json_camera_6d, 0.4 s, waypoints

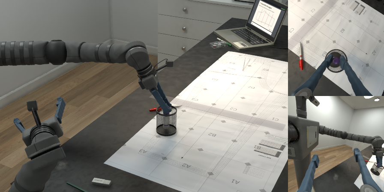R -306 51 1286, -27 -35 90, 89 -44 9, 124. L 88 44 1706, 47 80 38, -6 46 -89, 23. Camera 928, -1 -89 -46
{"right": {"position": [-0.306, 0.051, 1.286], "rotation": [-0.360, -0.826, -0.434, 0.893, -0.439, 0.094], "gripper": 0.124}, "left": {"position": [0.088, 0.044, 1.706], "rotation": [0.882, -0.393, -0.261, -0.059, 0.457, -0.887], "gripper": 0.023}}

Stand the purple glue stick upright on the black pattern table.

{"right": {"position": [-0.307, 0.051, 1.286], "rotation": [-0.360, -0.826, -0.434, 0.893, -0.439, 0.094], "gripper": 0.124}, "left": {"position": [0.077, -0.053, 1.654], "rotation": [0.883, -0.392, -0.260, -0.059, 0.456, -0.888], "gripper": 0.018}}
